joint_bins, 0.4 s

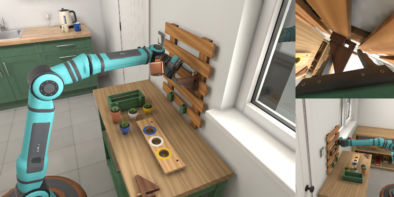R joints 3 15 79 -73 79 147, 844 -250 314, 12 -95 -30, 59 -17 79, 76. Base. Camera 154 -843 767, 51 67 -54, 80 -61 0

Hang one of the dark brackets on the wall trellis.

128 128 131 127 127 131 154 128 128 128
